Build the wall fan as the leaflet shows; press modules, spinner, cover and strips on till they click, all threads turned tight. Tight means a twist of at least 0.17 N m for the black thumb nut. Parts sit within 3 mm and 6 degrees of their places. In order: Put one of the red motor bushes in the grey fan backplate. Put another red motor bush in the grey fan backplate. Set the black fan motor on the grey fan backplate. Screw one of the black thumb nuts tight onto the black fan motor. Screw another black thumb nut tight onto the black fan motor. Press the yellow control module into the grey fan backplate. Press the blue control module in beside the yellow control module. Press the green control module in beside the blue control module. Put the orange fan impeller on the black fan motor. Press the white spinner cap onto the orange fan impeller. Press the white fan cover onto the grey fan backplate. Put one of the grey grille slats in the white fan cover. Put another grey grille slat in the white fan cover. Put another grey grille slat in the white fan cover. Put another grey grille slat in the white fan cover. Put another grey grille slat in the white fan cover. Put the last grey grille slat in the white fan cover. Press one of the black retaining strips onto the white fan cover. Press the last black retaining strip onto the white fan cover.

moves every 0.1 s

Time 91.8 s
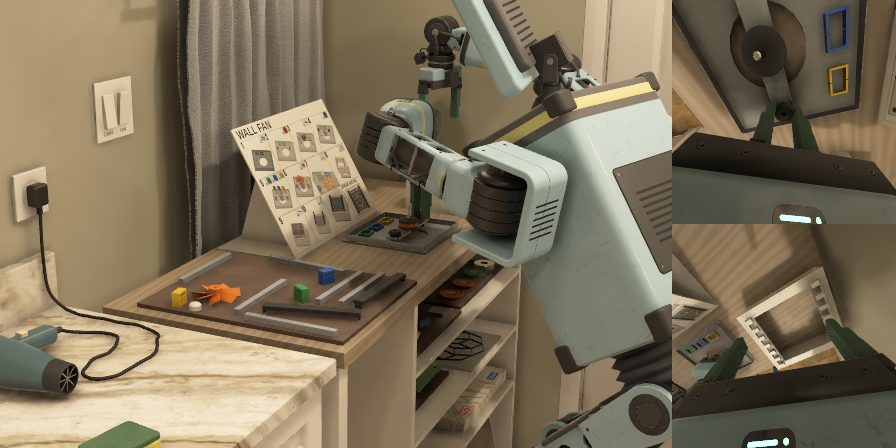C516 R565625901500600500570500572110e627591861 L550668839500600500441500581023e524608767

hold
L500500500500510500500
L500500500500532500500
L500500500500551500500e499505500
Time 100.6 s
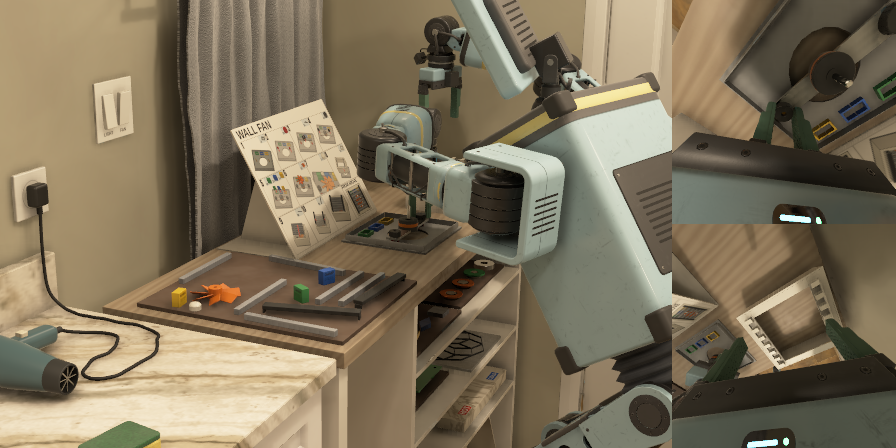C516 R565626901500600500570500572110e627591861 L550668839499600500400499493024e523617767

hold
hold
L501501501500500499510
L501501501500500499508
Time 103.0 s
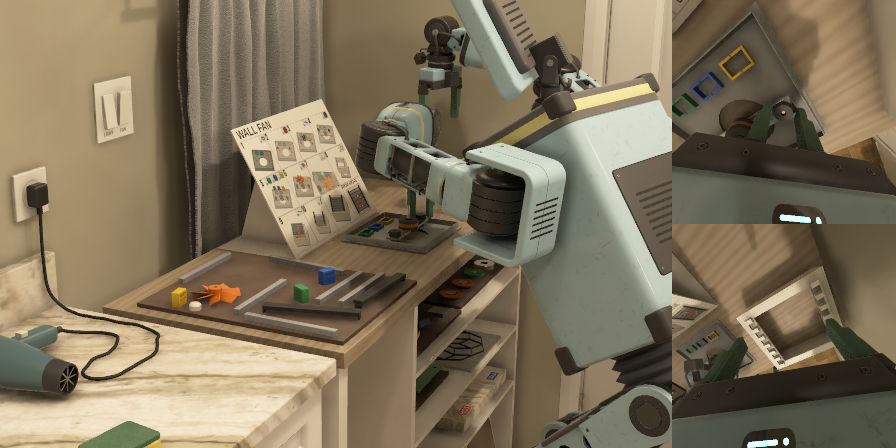C516 R565626901500600500570500572110e627592861 L550669839500600500591500541032e523612767

L500499500499441500500
L500500500500441500500e500496499
L500500500500441500500
L500500500500441500500e501494500
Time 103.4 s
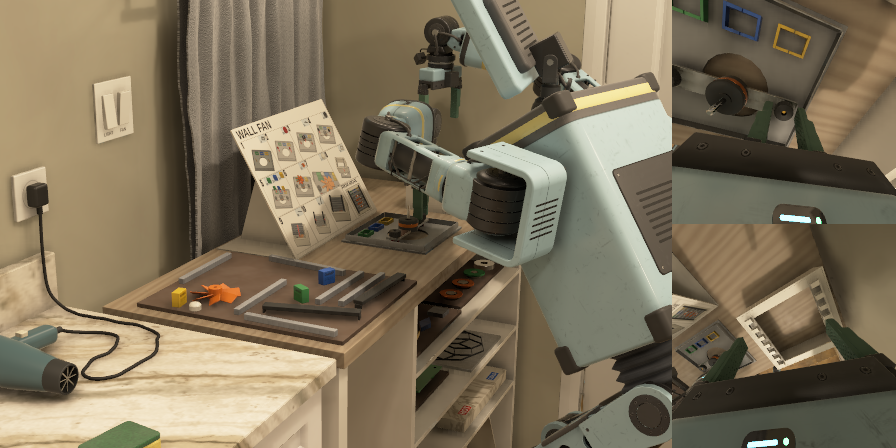C516 R565626901500600500570500572110e627591861 L550668839500600500526500596032e524610767

L500501500500441500500
L500499500500442500500
L500500500500451500468e499496499
L500500500500473500500
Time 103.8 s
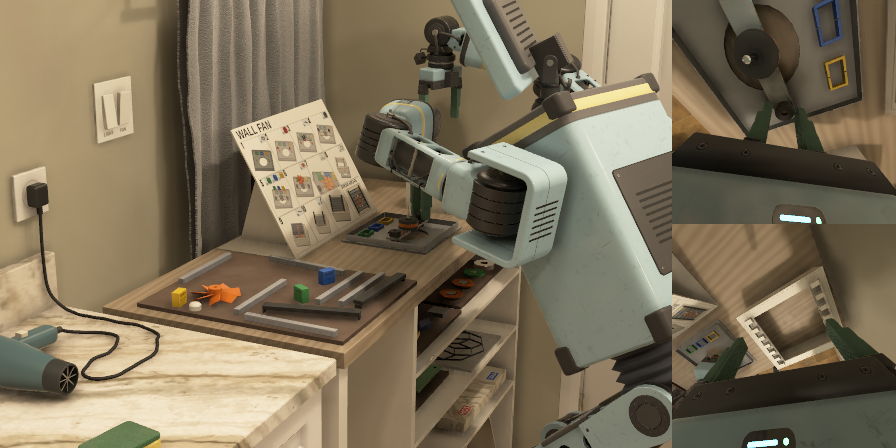C516 R565626901500600500570500572110e627592861 L550669839500600500447500585031e524609767

hold
hold
L500500500500509500500
L500500500500532500500
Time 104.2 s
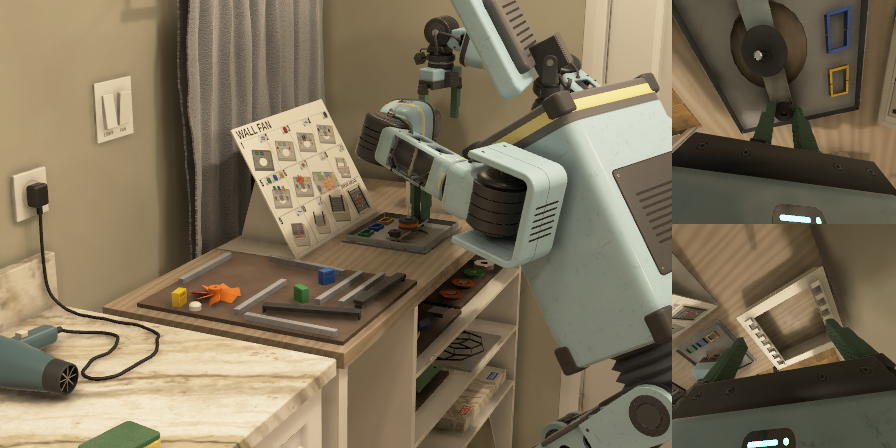C516 R565626901500600500570500572110e627592861 L550669839500600500445500583023e524609767

L500500500500551500500e499504500
L500500500500557500500
L500500500500558500500e500503501
L500500500500559499500
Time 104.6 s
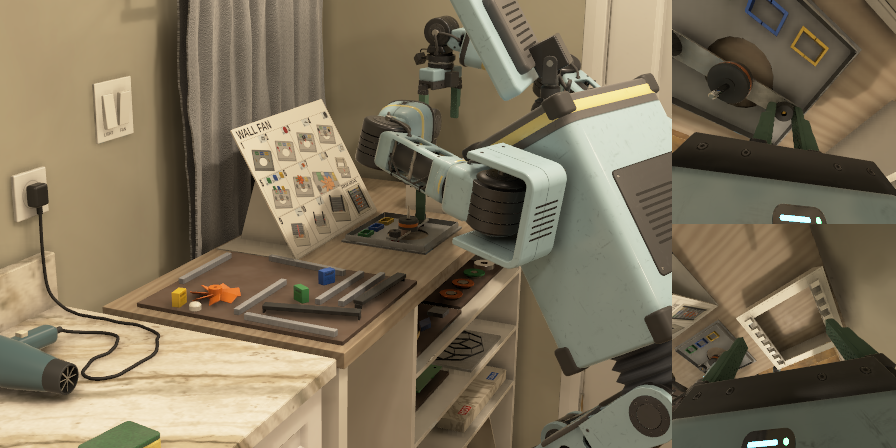C516 R565626901500600500570500572110e627592861 L550669839500600500523500597023e524610767

L500500500500559499500
L500500500501559500500e498503499
L500500500501558500500
L500500500501559500500e498502499
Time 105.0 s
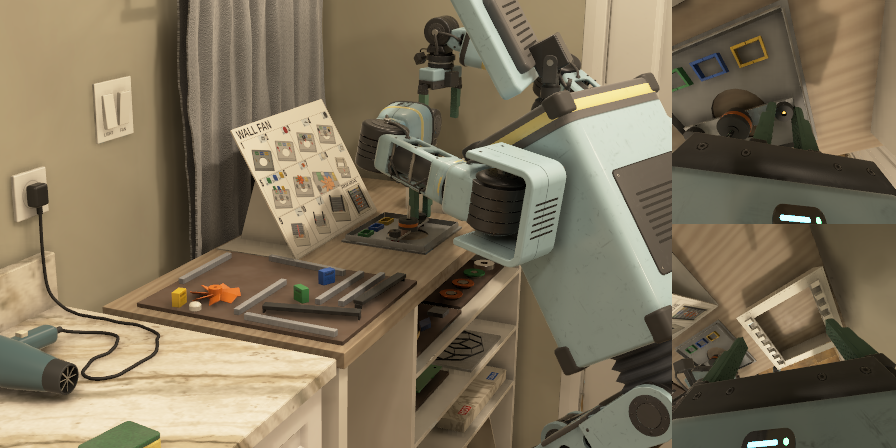C516 R565626901500600500570500572110e627592861 L550669839500600500590500544023e524612767

L500500500500559499500
L500500500500558499500
L500500500501559500500e499501500
L501500500501559499500
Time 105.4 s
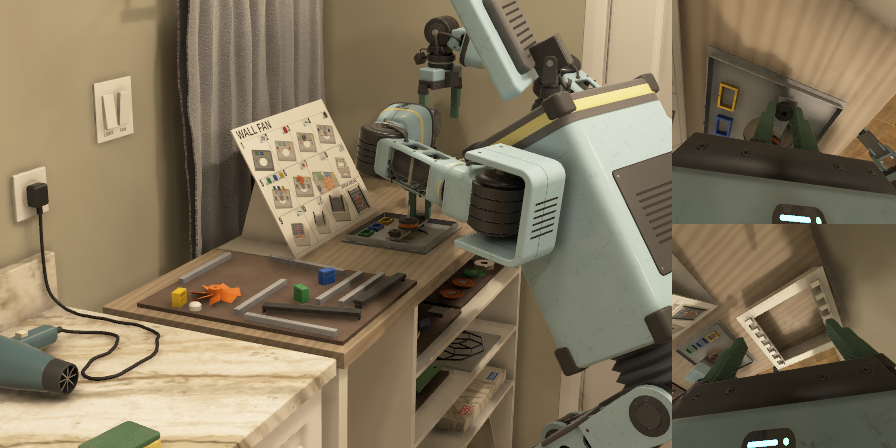C516 R565626901500600500570500572110e627592861 L550669839500600500591500458023e523614767

L501500500500559500500
L500500500500559500500e500502500
L500500500500559500500
L500500500500559500500
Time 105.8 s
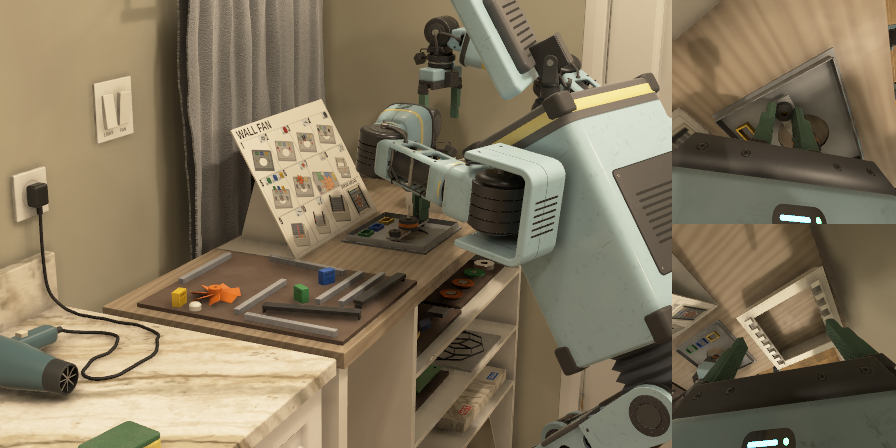C516 R565626901500600500570500572110e627592861 L550669839500600500525500403023e523615767

L500500500500558500500e500502500
L500501500500558499500
L500501500500559499500e500500500
L500500500501559500500
